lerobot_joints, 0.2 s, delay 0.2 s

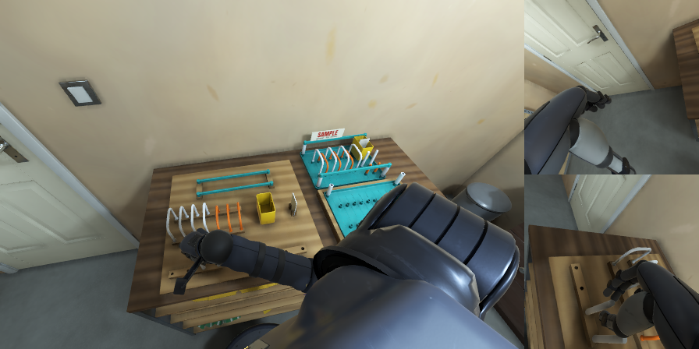R joints -2 13 -34 117 -4 -73 23, 413 -63 105, 0 0 -100, 97 26 0, 21, tips 15 29 124, 24 64 125, 7 65 126, -10 40 66, -21 39 60. L joints 24 61 9 141 67 -107 42, 392 317 430, 0 0 -100, -100 0 0, 96, tips 15 12 123, 21 -106 124, 4 -106 125, -13 -107 122, -28 -104 102. Torso joints 849. Base. Head -41 49. Camera 109 -52 758, 50 -44 -75, -66 -75 0
{"right_j1.pos": -1.9, "right_j2.pos": 12.7, "right_j3.pos": -33.8, "right_j4.pos": 116.5, "right_j5.pos": -4.1, "right_j6.pos": -73.3, "right_j7.pos": 22.7, "right_grip.pos": 22, "right_thumb_x.pos": 14.9, "right_thumb_y.pos": 28.8, "right_thumb_z.pos": 124.0, "right_index_x.pos": 23.5, "right_index_y.pos": 64.3, "right_index_z.pos": 125.0, "right_middle_x.pos": 6.5, "right_middle_y.pos": 64.8, "right_middle_z.pos": 125.5, "right_ring_x.pos": -10.0, "right_ring_y.pos": 39.8, "right_ring_z.pos": 66.0, "right_little_x.pos": -21.2, "right_little_y.pos": 39.3, "right_little_z.pos": 59.5, "left_j1.pos": 23.6, "left_j2.pos": 61.5, "left_j3.pos": 8.7, "left_j4.pos": 140.6, "left_j5.pos": 67.1, "left_j6.pos": -107.2, "left_j7.pos": 41.5, "left_grip.pos": 100, "left_thumb_x.pos": 15.0, "left_thumb_y.pos": 12.0, "left_thumb_z.pos": 123.1, "left_index_x.pos": 21.1, "left_index_y.pos": -105.7, "left_index_z.pos": 124.2, "left_middle_x.pos": 4.0, "left_middle_y.pos": -106.2, "left_middle_z.pos": 125.3, "left_ring_x.pos": -12.6, "left_ring_y.pos": -106.9, "left_ring_z.pos": 121.6, "left_little_x.pos": -28.2, "left_little_y.pos": -104.4, "left_little_z.pos": 102.2, "t1.pos": 849.3, "forward.pos": 0.0, "left.pos": 0.0, "turn_left.pos": 0.0, "pan.pos": -41.3, "tilt.pos": 48.7}

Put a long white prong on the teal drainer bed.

{"right_j1.pos": -2.2, "right_j2.pos": 12.7, "right_j3.pos": -33.9, "right_j4.pos": 115.9, "right_j5.pos": -4.4, "right_j6.pos": -72.4, "right_j7.pos": 22.9, "right_grip.pos": 15, "right_thumb_x.pos": 14.9, "right_thumb_y.pos": 32.3, "right_thumb_z.pos": 125.0, "right_index_x.pos": 23.5, "right_index_y.pos": 61.3, "right_index_z.pos": 126.0, "right_middle_x.pos": 6.5, "right_middle_y.pos": 59.3, "right_middle_z.pos": 125.5, "right_ring_x.pos": -10.1, "right_ring_y.pos": 39.9, "right_ring_z.pos": 66.2, "right_little_x.pos": -20.8, "right_little_y.pos": 39.3, "right_little_z.pos": 58.7, "left_j1.pos": 23.6, "left_j2.pos": 61.5, "left_j3.pos": 8.7, "left_j4.pos": 140.6, "left_j5.pos": 67.1, "left_j6.pos": -107.2, "left_j7.pos": 41.5, "left_grip.pos": 100, "left_thumb_x.pos": 15.0, "left_thumb_y.pos": 12.0, "left_thumb_z.pos": 123.1, "left_index_x.pos": 21.1, "left_index_y.pos": -105.7, "left_index_z.pos": 124.2, "left_middle_x.pos": 4.0, "left_middle_y.pos": -106.2, "left_middle_z.pos": 125.3, "left_ring_x.pos": -12.6, "left_ring_y.pos": -106.9, "left_ring_z.pos": 121.6, "left_little_x.pos": -28.2, "left_little_y.pos": -104.4, "left_little_z.pos": 102.2, "t1.pos": 849.3, "forward.pos": 0.0, "left.pos": -0.1, "turn_left.pos": 0.0, "pan.pos": -41.3, "tilt.pos": 48.7}
